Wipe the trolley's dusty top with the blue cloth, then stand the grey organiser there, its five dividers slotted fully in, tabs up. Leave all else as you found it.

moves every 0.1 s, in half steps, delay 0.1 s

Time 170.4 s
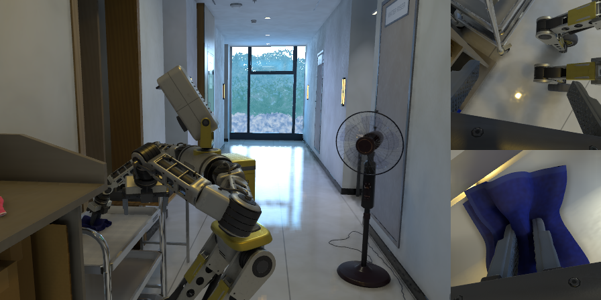C509 R337662680462591518542500591017e415573692 L442589514485584552596501527099e509572456

R485508322499474497500
R485508322498472499500
R485508322498472499500
R485508322499472497500e438514399
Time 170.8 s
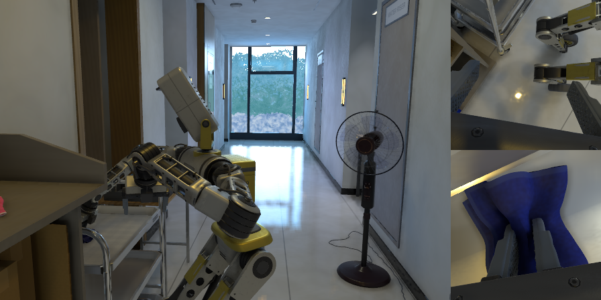C509 R334662643460591510525500597017e401574679 L442589514485584552596501527099e509573456

R487508323499474497500e444512388
R487508335498476499500e456512390
R488508353498476499500e468516397
R492508383498480499500e478514412
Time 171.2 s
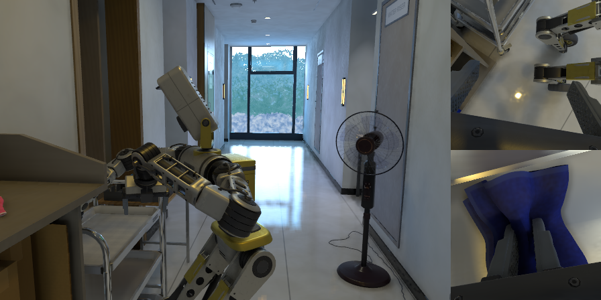C509 R330662611460591504510500600017e389577656 L442589514485584552596501527099e509572456

R502508414499486497500
R535508451499492493500
R565508482500496488500
R557508521500500491500
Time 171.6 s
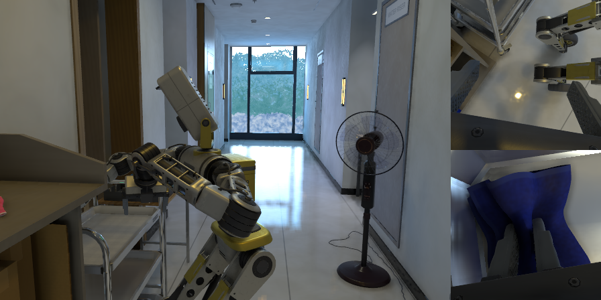C509 R330662589460592500499500600017e386578644 L442589514485584552596501527099e509572456

R529508558500506496500
R515510600502512497500
R514510634502518497500e529486592
R518508659501522498500
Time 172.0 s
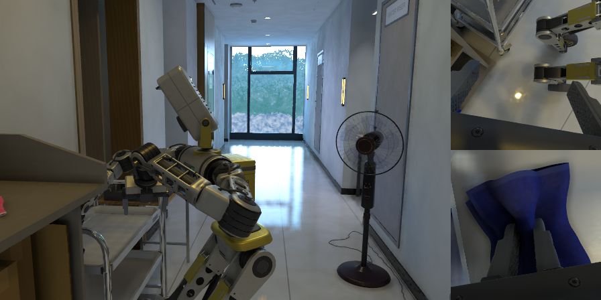C509 R339662599463593500503501600017e389577655 L442589514485584552596501527099e509572456

R520508674501524498500
R520510681502526497500
R520510681502528497500
R520508681502528497500e574492581
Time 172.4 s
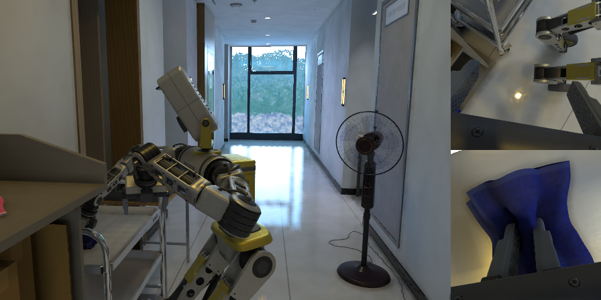C509 R342662633464593506519501598017e401574678 L442589514485584552596501527099e509573456

R520508681502528497500e575490570
R522508682501528498500e572492559
R522510682501528498500
R522508682501528498500
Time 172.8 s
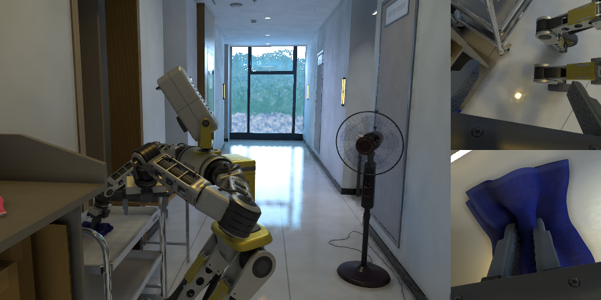C509 R346662670466593512536501593017e417572694 L442589514485584552596501527099e509573456

R522508677502528497500
R521508668502526497500
R519508650503522499500
R515508621503518499500
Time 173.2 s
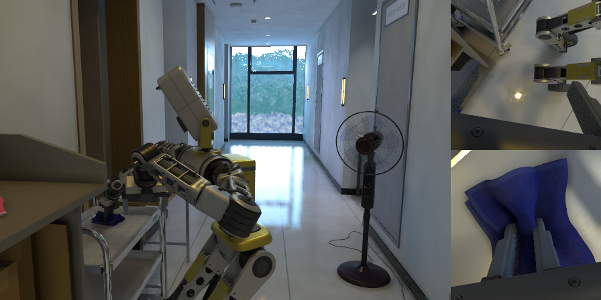C509 R349662705469593518552501586017e427572699 L442589514485584552596501527099e509572456

R517508588501514498500
R539508545498510495500
R560508515496506491500
R547508501
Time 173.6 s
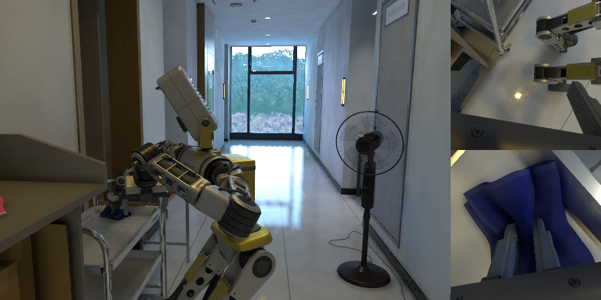C509 R354662723471594520559501581017e429572701 L441589513485584552596501527099e509572456

hold
hold
R505508498
hold
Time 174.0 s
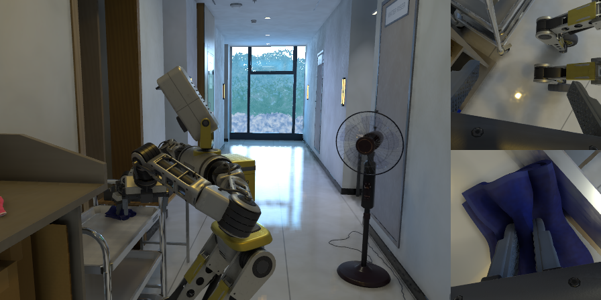C509 R359662724473594519559500581017e433571702 L442589513485584552596501527099e509572456

hold
R502508471497498496500
R498508437497494496500
R493510398499488497500
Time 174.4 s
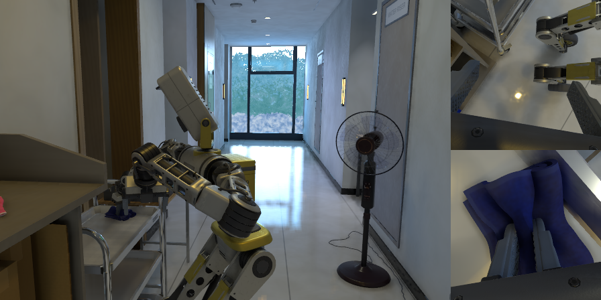C509 R359662720473595519558500582016e434571702 L442589514485584552596501527099e509572456

R488510370499484497500
R485508343499480497500
R484510328497476496500
R483510321497474498500
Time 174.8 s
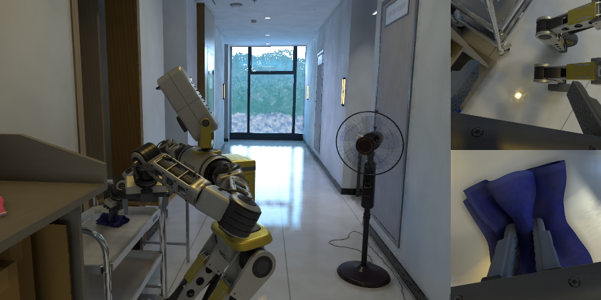C509 R356662692471594516548499588017e431571701 L442589514485584552596501527099e509572456

R486508320498474499500e426512461
R486508320499474497500e415506448
R483508321499472497500e409504433
R485508322498472499500e408510419
